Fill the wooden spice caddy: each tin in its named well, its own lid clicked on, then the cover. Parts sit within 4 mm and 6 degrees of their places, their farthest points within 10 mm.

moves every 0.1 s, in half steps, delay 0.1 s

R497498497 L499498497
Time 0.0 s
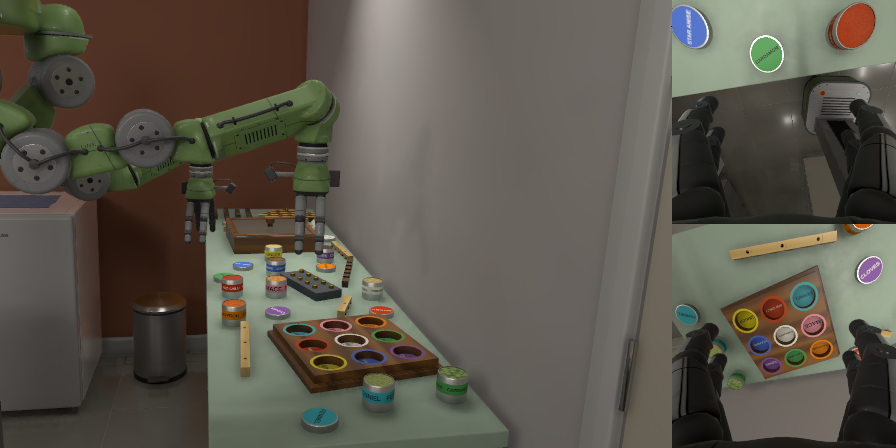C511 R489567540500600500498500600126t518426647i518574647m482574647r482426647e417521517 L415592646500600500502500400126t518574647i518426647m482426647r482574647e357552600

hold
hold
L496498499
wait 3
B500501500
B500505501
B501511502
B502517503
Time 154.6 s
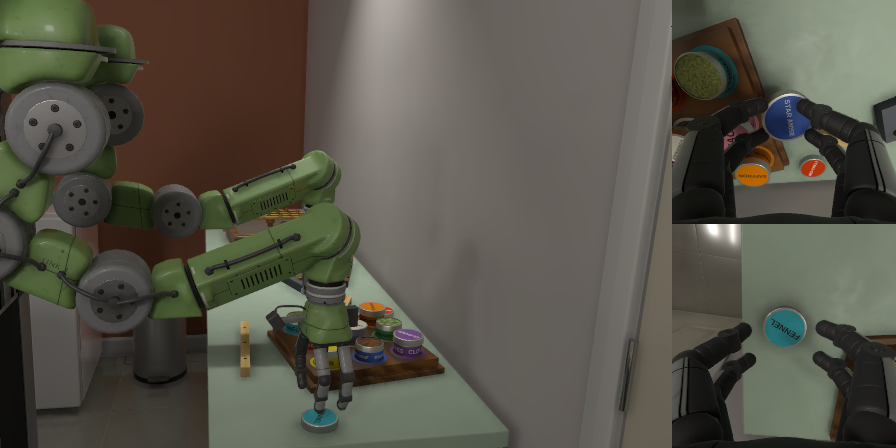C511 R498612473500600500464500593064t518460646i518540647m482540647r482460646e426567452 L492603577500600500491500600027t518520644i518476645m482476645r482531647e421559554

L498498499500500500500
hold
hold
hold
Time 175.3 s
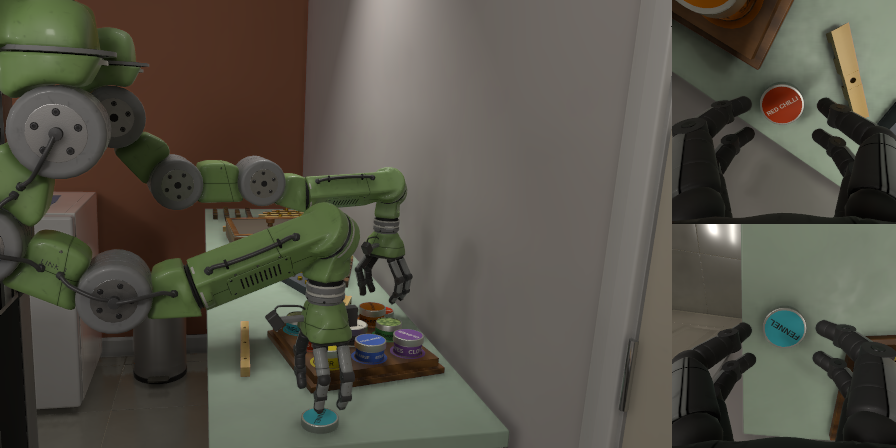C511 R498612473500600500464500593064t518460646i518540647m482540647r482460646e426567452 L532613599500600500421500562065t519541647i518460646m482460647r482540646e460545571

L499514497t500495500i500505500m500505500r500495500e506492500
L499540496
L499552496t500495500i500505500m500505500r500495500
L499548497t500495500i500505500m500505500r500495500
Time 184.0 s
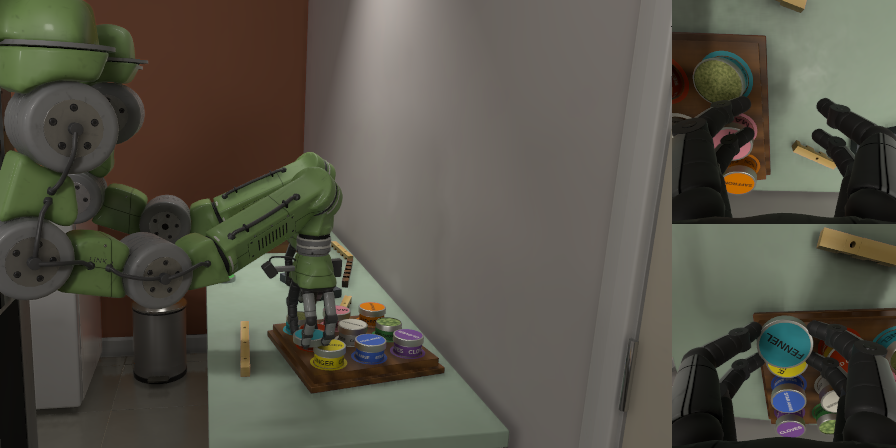C511 R491604515500600499464501593044t519471646i518531646m482531646r482471646e436563469 L485603577496600509462490592065t518540647i518459647m482460646r482540646e417566552

R482498602 L466506607498500499500
R482498602 L460508605
R484500604503498499500 L457508604499500497500
R485500600 L453508600499500497500
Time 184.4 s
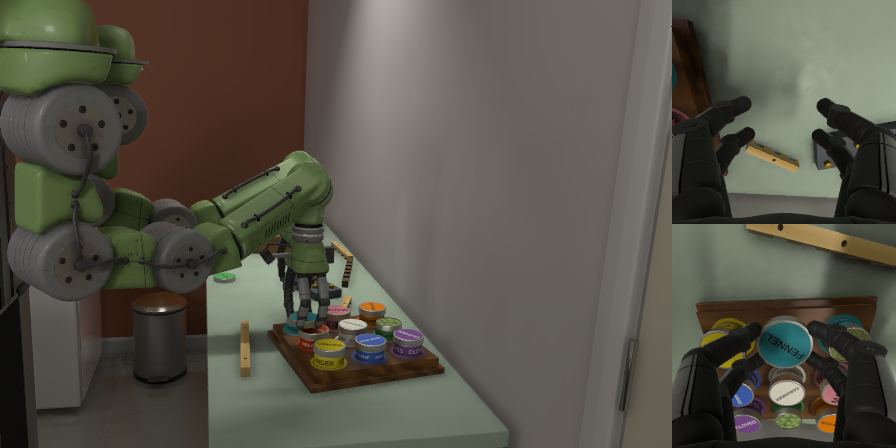C511 R488604537500600499464501593044t519471646i518531646m482531646r482471646e440561483 L478605600496600507462493592065t518540647i518459647m482460646r482540646e417569559

R488502578 L448508598
R491504552 L441508594498500499500
R494504523 L436506590
R498500506 L433506587499498497500
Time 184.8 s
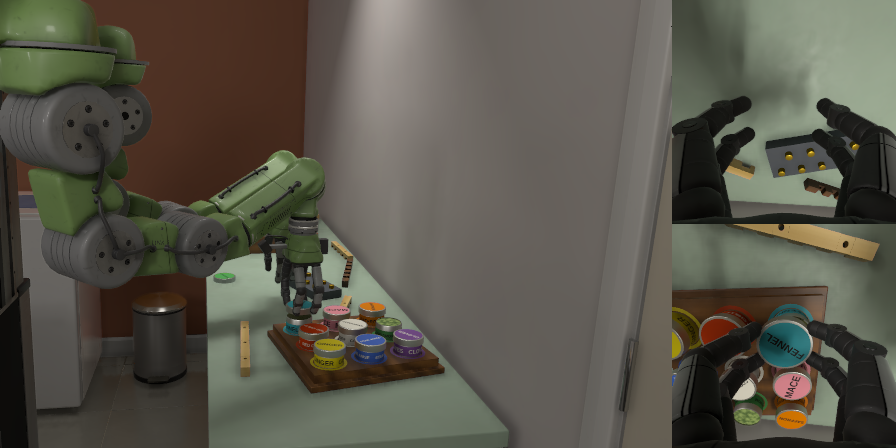C511 R486605552500600499463501593044t519471646i518531646m482531646r482471646e442560491 L467608620498600504462496592065t518540647i518459647m482460646r482540646e416570567

L428506583
L422508579498500499500
L417508576498500499500
L414508572
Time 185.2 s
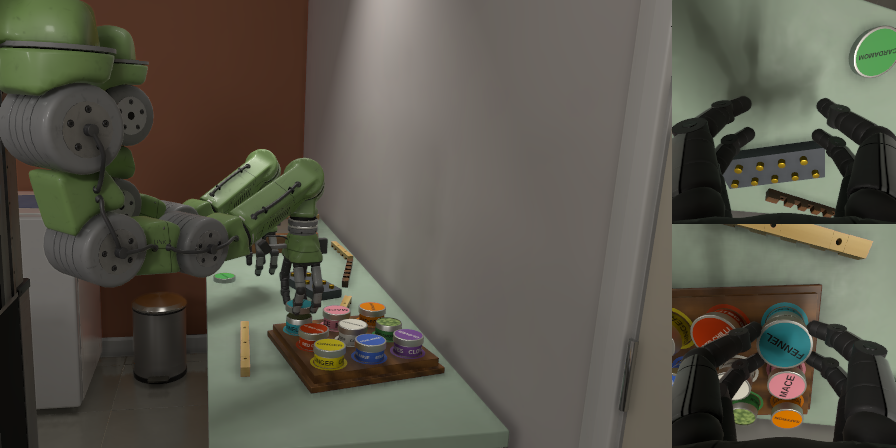C511 R486605552500600500463500593044t519471646i518531646m482531646r482471646e442560491 L452610638499600502462498592065t518540647i518459647m482460646r482540646e412571576

L412506567500500500500
L412506561498500499500
L426510545
L449512527500498500500
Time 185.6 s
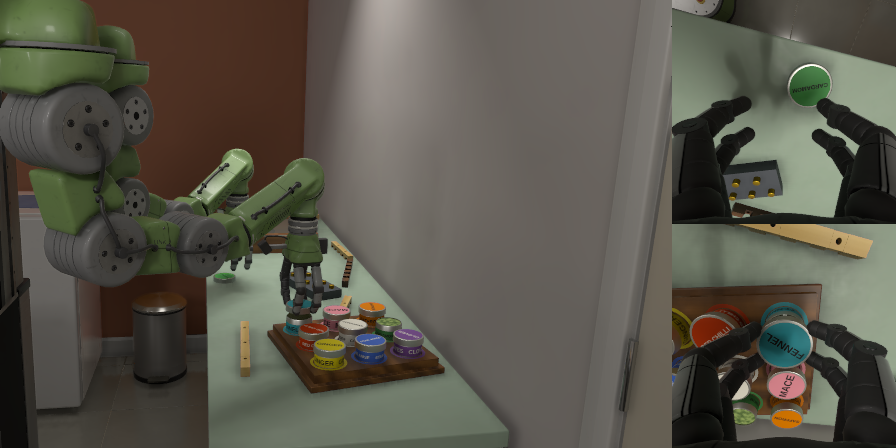C511 R486605552500600500463500593044t519471646i518531646m482531646r482471646e442560491 L434611652500600500461500592065t518540647i518459647m482460646r482540646e407571583

L473506512
hold
Ri501487497m501486497r501512497
hold
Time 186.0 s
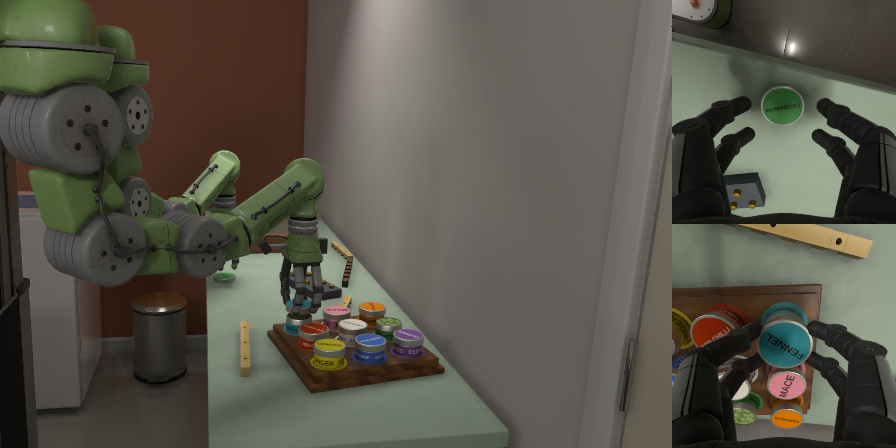C511 R486605552500600500463500593044t519471646i518531646m482531646r482471646e442560491 L429613655500600500461500592065t518540647i518459647m482460646r482540646e406572584

hold
hold
L499498496
hold
hold
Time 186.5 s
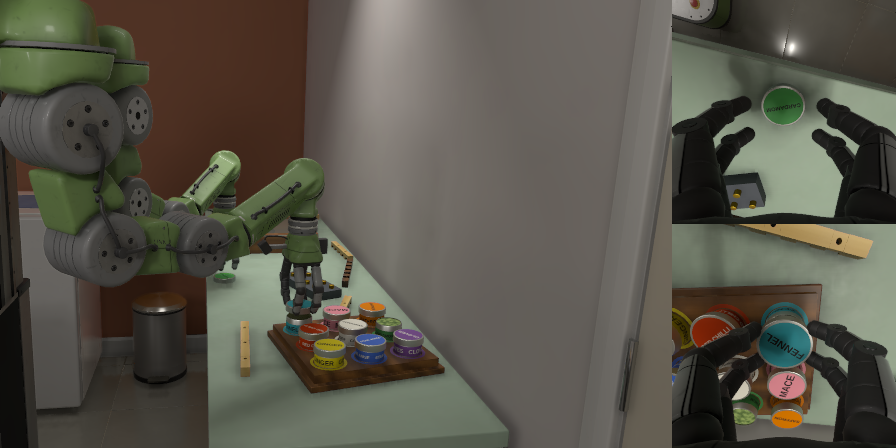C511 R486605552500600500463500593044t519471646i518531646m482531646r482471646e442560491 L429613654500600500461500592065t518540647i518459647m482460646r482540646e406572584

Ri501487497m501486497r501512497
Ri501487497m501486497r501512497
Ri501487497m501486497r501512497
R497502497i501487497m501486497r501512497 L499512497t500495500i500505500m500505500r500495500
R497512497i501487497m501486497r501512497 L501538498
R497518497i501487497m501486497r501512497 L501552498t500495500i500505500m500505500r500495500
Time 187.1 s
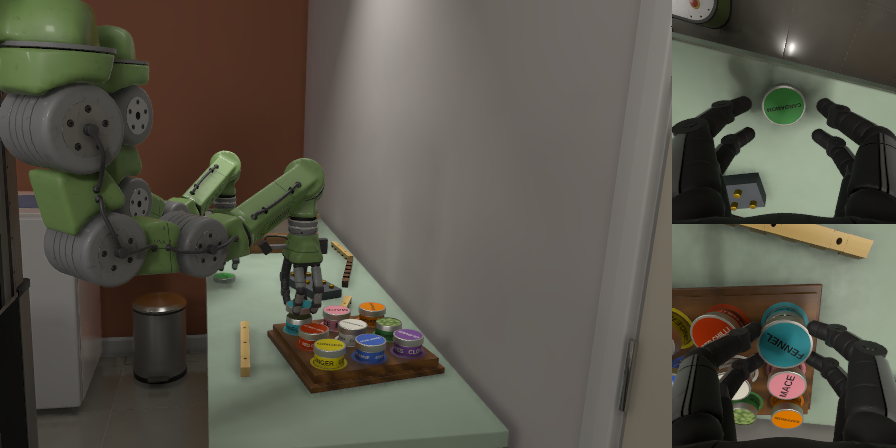C511 R485605552500600500463500593044t519471646i518531646m482531646r482471646e442561491 L429615654500600500461500592060t518538647i518462647m482462646r482538646e406574583

R499520497i501487497m501486497r501512497 L499546497t500495500i500505500m500505500r500495500
R499516497i501487497m501486497r501512497 L499528497t500495500i500505500m500505500r500495500
R499514497i501487497m501486497r501512497 Lt500495500i500505500m500505500r500495500
R499508497i501487497m501486497r501512497 Lt500495500i500505500m500505500r500496500
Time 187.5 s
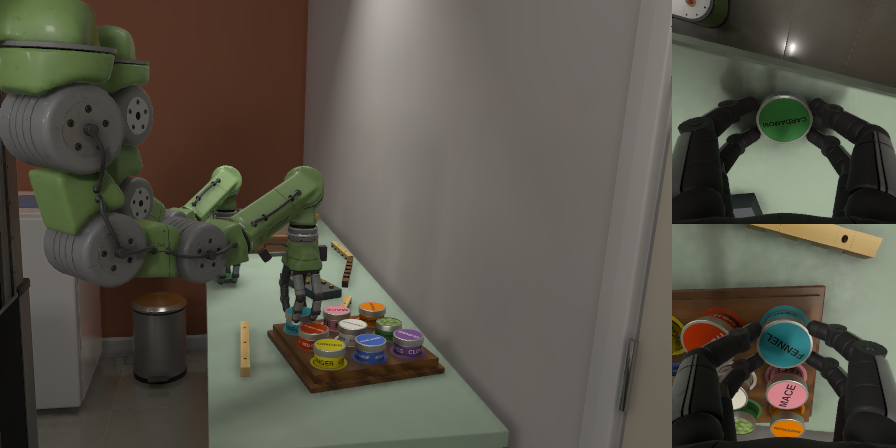C511 R485609552500600500463500593044t519471646i518531646m482531646r482471646e442563490 L429623654500600500461500592050t518532647i518466647m482468646r482532646e406576582

Ri501487497m501486497r501512497 Lt500500499i500505500m500499500r500496500
Ri501487497m501486497r501512497 Lt500501500i500505500r500501500
Ri501487498m501486497r501512498 Lt500496499i500504499m500505499r500497499
Ri501487498m501487497r501512498 L499500497t500491499i500510498m500511498r500491498
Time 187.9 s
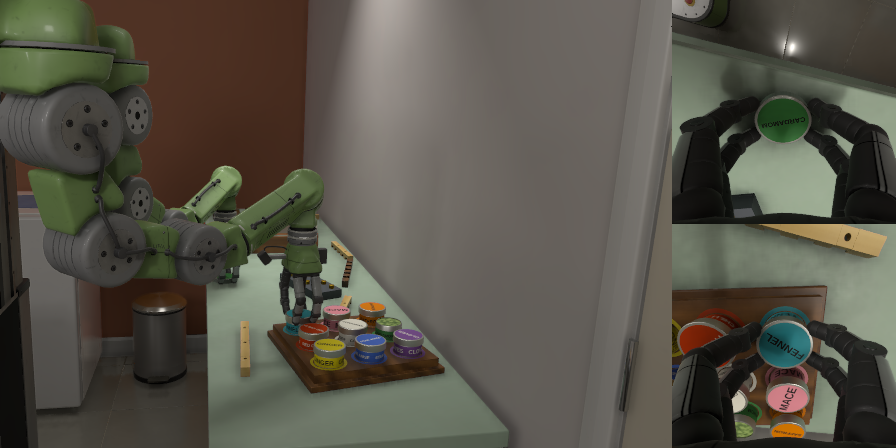C511 R485610552500600500463500593044t519471646i518531646m482531646r482471646e442563490 L429623654500600500461500592048t518531647i518468647m482467647r482531646e406576583

Ri502487497m502487497r502512497 Lt500488498i500515497m500516497r500485497
Ri502487497m502487497r502512497
Rt500505499i501494499m501493499r501506499 Li500514497
Rt500501500i500500501m500500501r500500501 Lr500488497
R497500497t500499500i500501500m500501500r500499500
Rt500498500i500501500m500501500r500499500
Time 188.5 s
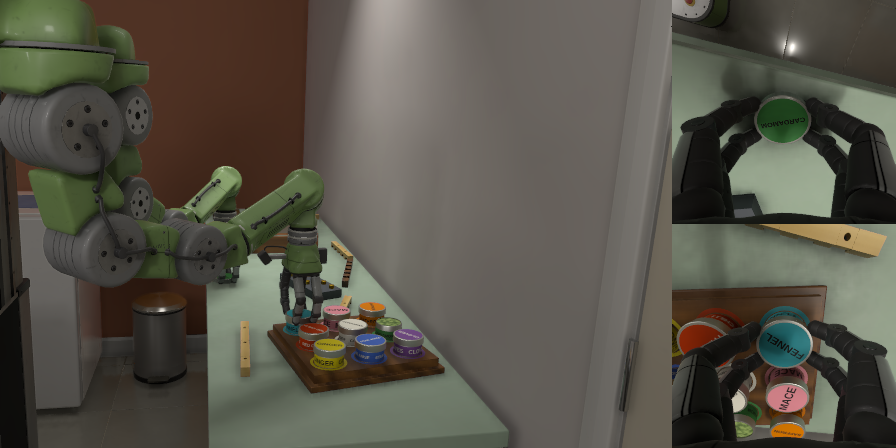C511 R485610552500600500463500593047t519470647i518532647m482532647r482469647e442563490 L429623654500600500461500592043t519528647i518469646m482469646r482528646e406577582

Rt500498500i500502500m500502500r500498500
Rt500497500i500503500m500503500r500497500
Rt500494500i500505500m500506500r500493500
Ri500504500m500504500r500495500
Rm500502500
